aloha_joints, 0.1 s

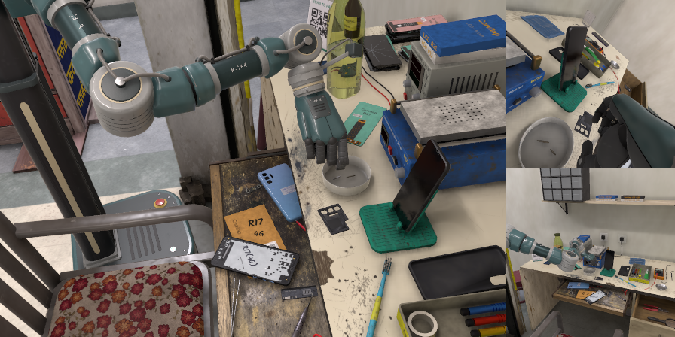R joints 20 61 -22 89 24 -96 102, 475 -534 146, 4 -3 -100, -6 -100 3, 18, tips 17 24 106, 17 70 108, 6 43 74, -9 40 66, -22 39 59. Torso joints 704. Camera 164 -1154 772, 18 71 -68, 94 -32 -9
[0.351, 1.056, -0.385, 1.558, 0.419, -1.681, 1.777, 0.19, 0.017, 0.024, 0.106, 0.017, 0.070, 0.108, 0.006, 0.043, 0.074, -0.009, 0.040, 0.066, -0.022, 0.039, 0.059, 0.704]

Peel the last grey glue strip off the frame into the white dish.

[0.262, 1.130, -0.323, 1.629, 0.482, -1.683, 1.798, 0.19, 0.017, 0.024, 0.106, 0.017, 0.070, 0.108, 0.006, 0.043, 0.074, -0.009, 0.040, 0.065, -0.021, 0.039, 0.059, 0.703]
